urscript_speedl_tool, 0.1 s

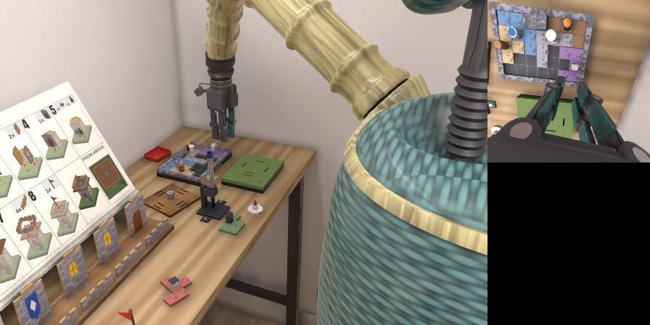R -79 659 1373, -1 100 -1, 58 2 81, 24. Base. Camera 1574, -1 49 87, 100 3 0

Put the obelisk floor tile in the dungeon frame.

speedl(in_tool([-0.270, -0.018, -0.030, 0.08, 0.02, 1.01]), a=5)
rq_move(200)
set_base([0.000, 0.000, 0.00])
